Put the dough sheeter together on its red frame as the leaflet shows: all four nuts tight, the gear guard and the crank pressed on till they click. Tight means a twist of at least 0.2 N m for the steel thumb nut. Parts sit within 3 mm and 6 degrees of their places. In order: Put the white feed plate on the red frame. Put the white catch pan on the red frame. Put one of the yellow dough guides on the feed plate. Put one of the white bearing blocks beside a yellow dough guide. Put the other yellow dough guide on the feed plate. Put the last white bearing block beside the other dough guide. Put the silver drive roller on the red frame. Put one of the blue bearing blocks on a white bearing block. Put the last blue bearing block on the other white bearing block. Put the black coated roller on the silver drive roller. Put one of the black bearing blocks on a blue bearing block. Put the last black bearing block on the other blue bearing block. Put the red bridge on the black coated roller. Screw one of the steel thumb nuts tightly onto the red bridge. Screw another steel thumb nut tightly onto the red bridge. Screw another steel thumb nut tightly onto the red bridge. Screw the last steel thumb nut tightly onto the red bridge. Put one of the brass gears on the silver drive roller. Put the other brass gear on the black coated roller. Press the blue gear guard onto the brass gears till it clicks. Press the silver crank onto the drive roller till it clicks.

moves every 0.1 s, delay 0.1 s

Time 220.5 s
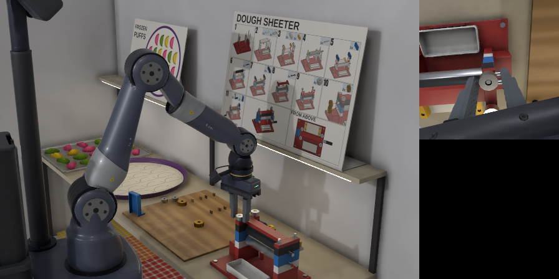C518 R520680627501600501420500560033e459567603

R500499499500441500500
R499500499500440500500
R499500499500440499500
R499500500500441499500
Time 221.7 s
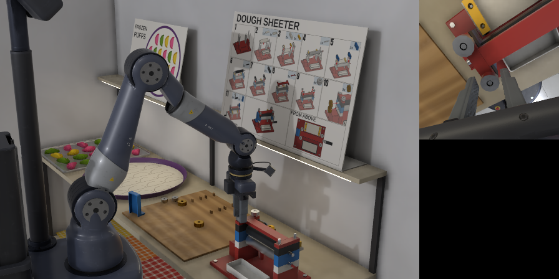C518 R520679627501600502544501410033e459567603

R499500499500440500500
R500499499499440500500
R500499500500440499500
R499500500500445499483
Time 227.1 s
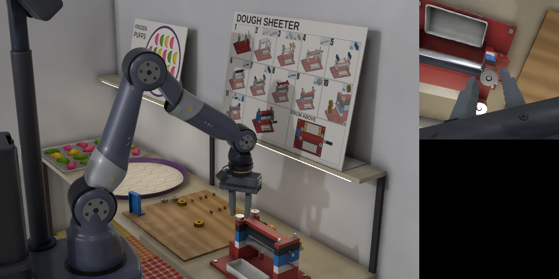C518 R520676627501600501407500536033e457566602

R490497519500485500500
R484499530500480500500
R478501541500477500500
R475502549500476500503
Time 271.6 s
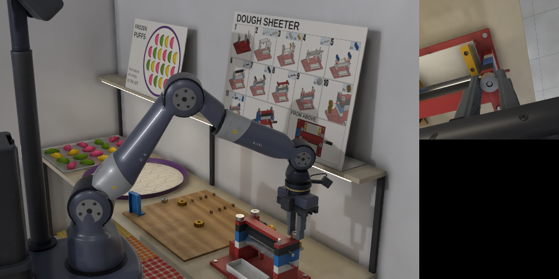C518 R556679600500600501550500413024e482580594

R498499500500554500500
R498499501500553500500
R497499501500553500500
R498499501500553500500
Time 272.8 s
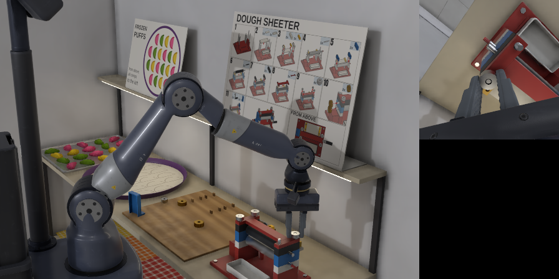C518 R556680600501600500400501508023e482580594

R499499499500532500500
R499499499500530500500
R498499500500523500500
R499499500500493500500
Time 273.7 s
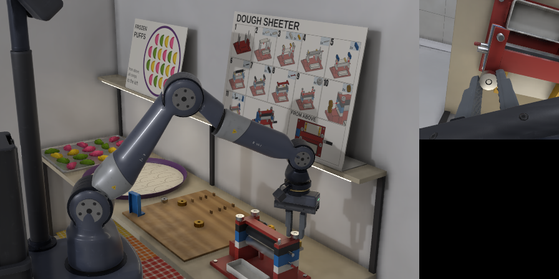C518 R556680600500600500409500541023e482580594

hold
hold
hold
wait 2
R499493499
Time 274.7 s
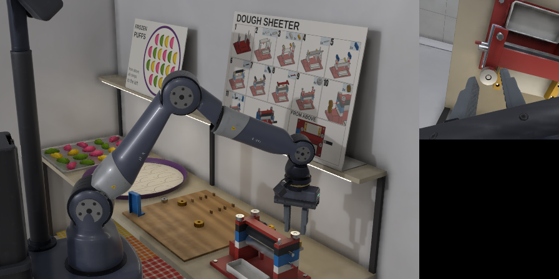C518 R556676600500600500407500537033e480579594

R482496522500473500500
R475496532500469500500
R470497539500466500500
R466498543500466500500
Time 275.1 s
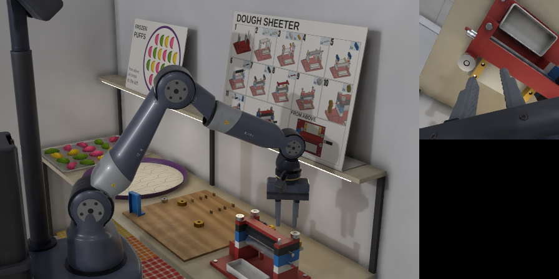C518 R549675609500600500400500502033e475575597

R465498544501467500503
R465499545501468500500
R466500545500469500500
R465500546500469500500
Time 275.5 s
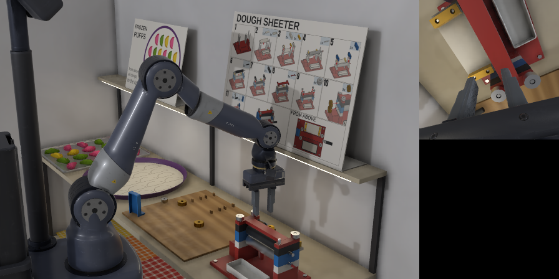C518 R534674628501600500411501454036e466571604

R465500545500470501504
R464500546500470501500
R464502547501470500500
R464502547501470500500
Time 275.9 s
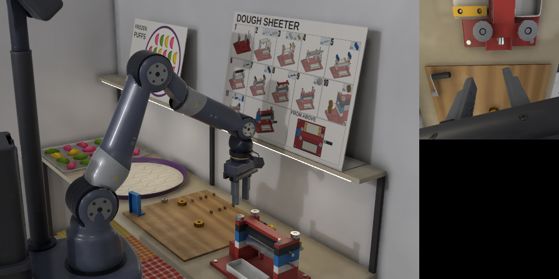C518 R519674649501600500441500419040e459569612

R465502546500471501503
R464502547500470501500
R465503546501471500500
R464504547501470500500
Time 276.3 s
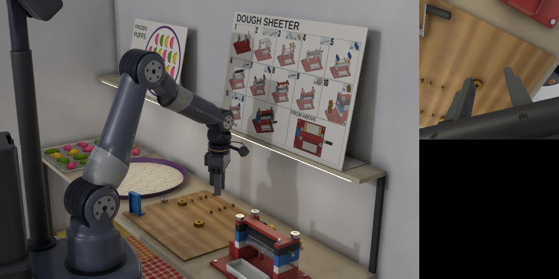C518 R504676669501600500483500401043e454569620

R465504547500470500500
R464505547500470501500
R465506546500471501500
R465507546501470500500
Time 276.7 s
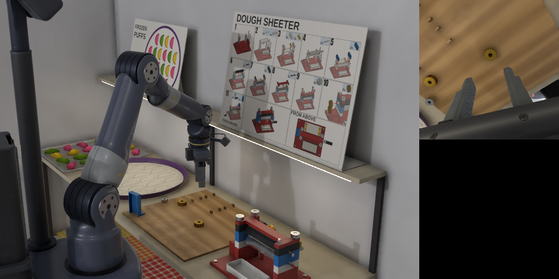C518 R486678693501600500533500406043e448574634

R465507545501470500500
R466508544500470500500
R467510544500470501500
R468513543501469501500
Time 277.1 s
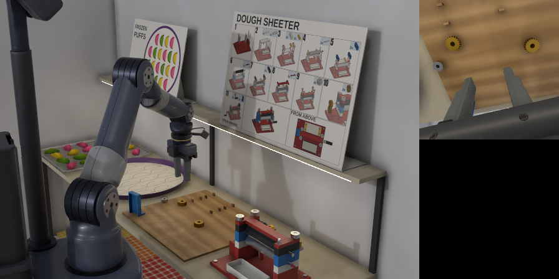C518 R472681711501600500568499426043e445579643

R469515541501468500500
R472518536501470500500
R478520528500473500500
R487518517500481500500
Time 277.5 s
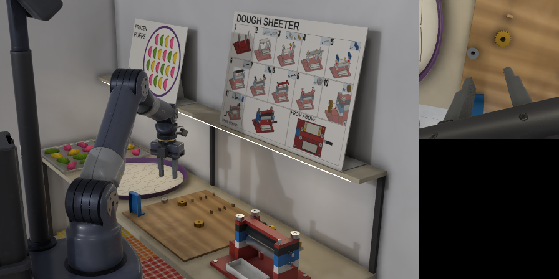C518 R459688728501600500593499464043e440589656

R493515508501490500500
R498508502
R499502500
R500500499500500500500
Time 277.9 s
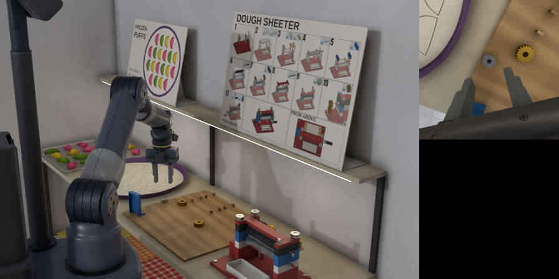C518 R455695734501600500598499483043e439595661

hold
R500501499
R501507499
R501516500
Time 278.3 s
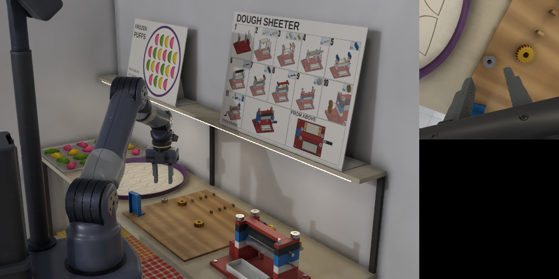C518 R455695734501600500598499483043e439595661

R501525500
R500530500
R500528499
R500521499
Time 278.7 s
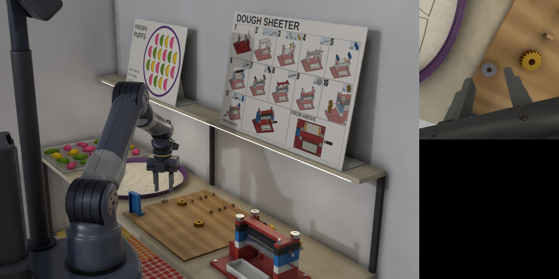C518 R455707734501600500598499483043e440602665

R500514499
R500511499
R500505499
hold
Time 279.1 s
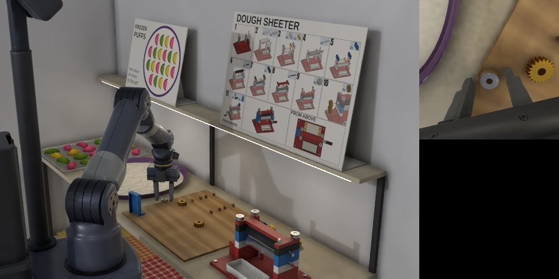C518 R456713734501600500598499483043e440605667

hold
R500499499500500500472
hold
hold
hold
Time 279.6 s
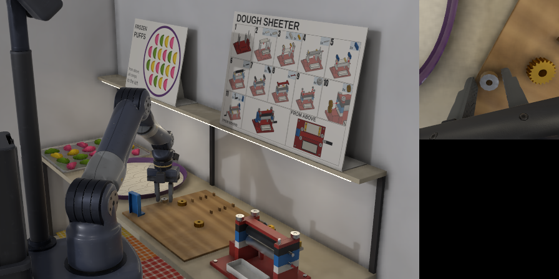C518 R456713734501600500598499483032e440605667

hold
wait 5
R500499498
hold
hold
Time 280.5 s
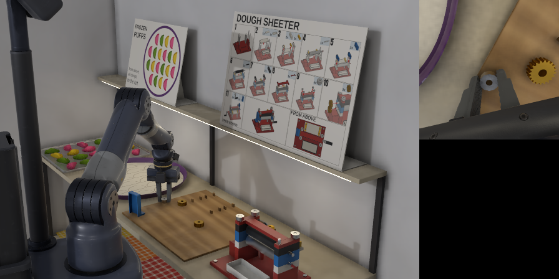C518 R456713734501600500598499483024e440605667

hold
R501487498500499500500
R502474496500497500500
R508462486500492500500
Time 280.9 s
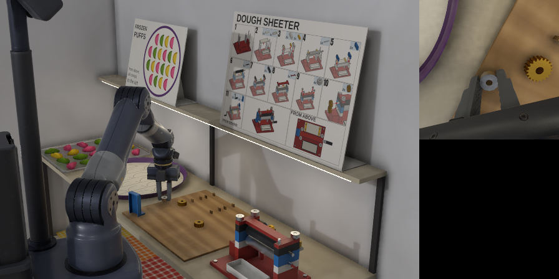C518 R456710734501600500599499484024e440604666

R514458474500488500500
R522459463500485501500
R526466456500485501500
R528473452499485500500
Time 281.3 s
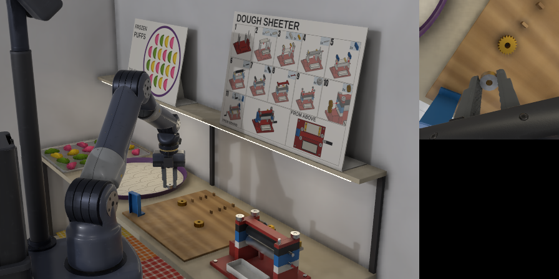C518 R465692719500600501600500505024e443586651

R529476450499486499500
R531480449499486500500
R532482448500486500500
R532485448500486500500
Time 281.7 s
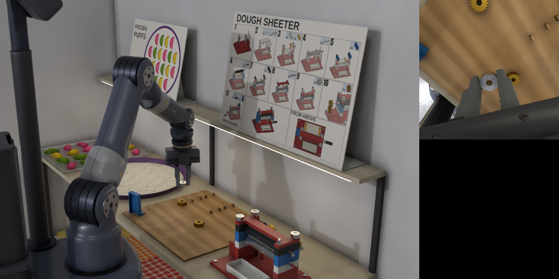C518 R477684700500600501597500524024e446577639

R531486447499487500500
R532487446499487500500
R532488447499486499500
R533490447500486499500
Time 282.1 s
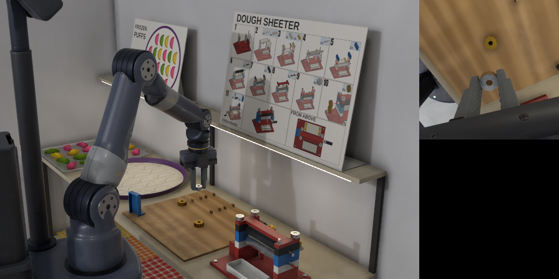C518 R492677675500600501589499545024e449568621

R533491447500487500500
R532492447499487500500
R532492446499487500500
R533492446499487499500
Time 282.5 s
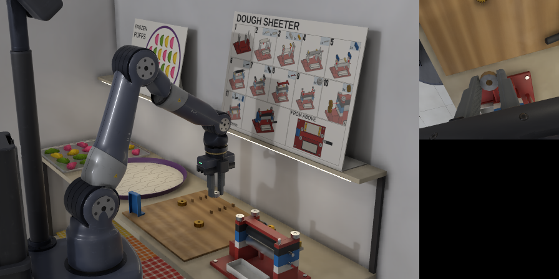C518 R504674655500600501580499560024e451566613

R534493446500487499500
R533495446500486500500
R533495446499486500500
R534496447499486499500
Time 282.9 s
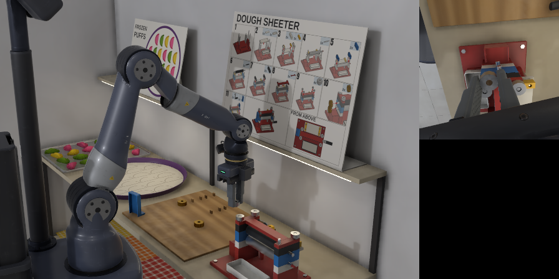C518 R519671632500600501566499575024e454565604

R534497447499486499500
R533498447499486500500
R533498446500485500500
R531499450500485500500
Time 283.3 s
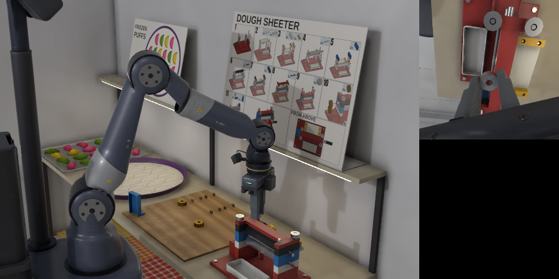C518 R533670609500600501548499588024e461567597

R527500457499486499500
R520502467499489499500
R513503479500492499500
R506502490500495500500
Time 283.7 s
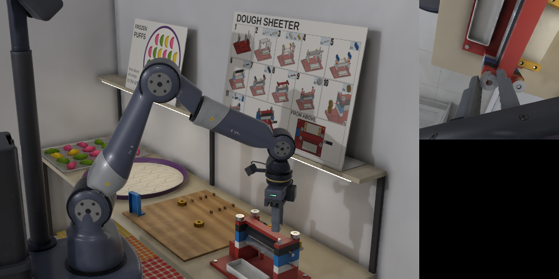C518 R544671592501600501530499595024e469571590

hold
hold
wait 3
R499500501
hold
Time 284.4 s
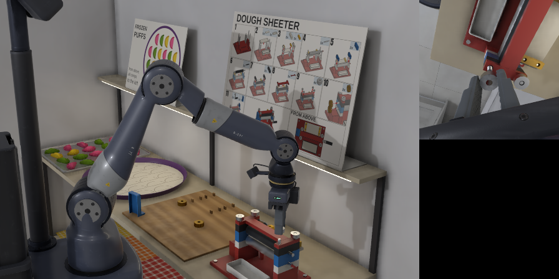C518 R544671591501600500528499596024e470572590

hold
hold
R500500500
R500502500
R499505500
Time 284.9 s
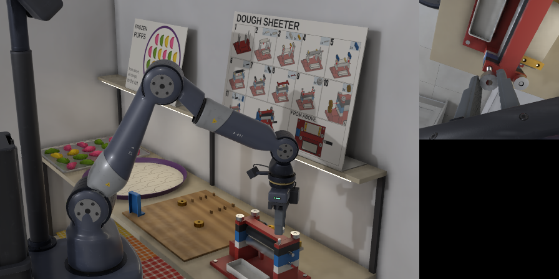C518 R544672592501600501528499596024e470572590

R499506500
R499505500
R499505500
R499505500
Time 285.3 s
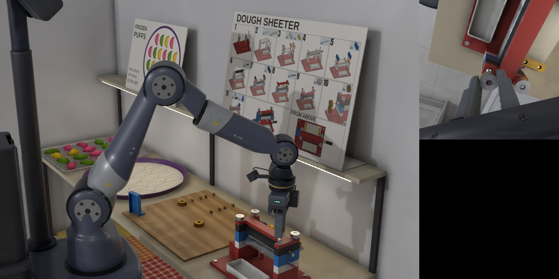C518 R544674592501600500528499596024e471572590

R500505500
R500505500
R499504500
R499504500
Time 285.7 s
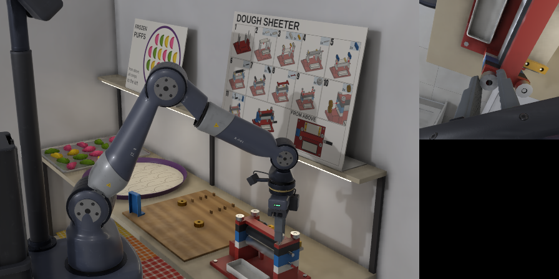C518 R544677592501600500528499596024e472573590

R499503500
R499503500
R500502500
hold
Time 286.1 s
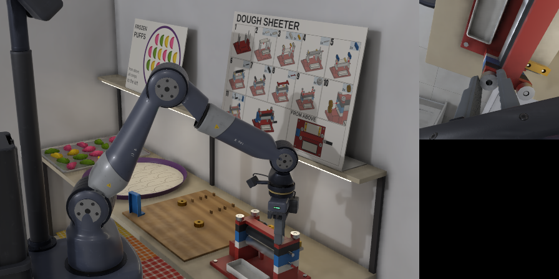C518 R544678592500600500528499596024e473573590

hold
R500501501500525500500
R500501501500549500500
R500501501500559500500
R500501500500559500500
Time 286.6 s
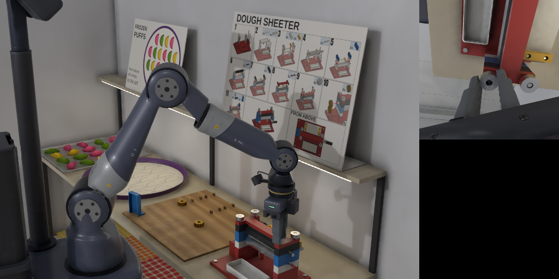C518 R544678592501600500560499580024e473573590

R499501500500559500500
R499501500500559500500
R499501500501560500500
R499501500501561500500
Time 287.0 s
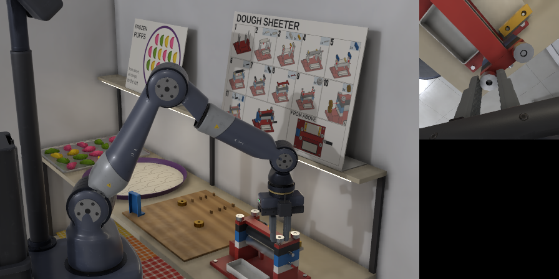C518 R544678592501600500600499506024e473573590

R499501500500561500500
R499501501500560500500
R499501501501560500500
R499501501501559500500
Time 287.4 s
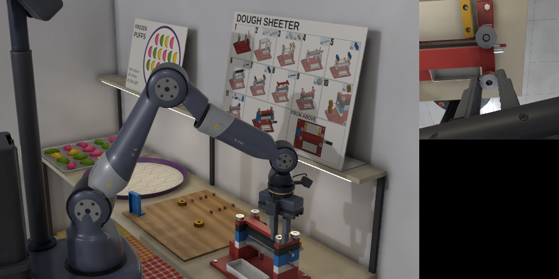C518 R544678592501600500559500419024e473573590

R499501501501561500500
R499501501501559500500
R499501501501559500500
R499501501501560500500
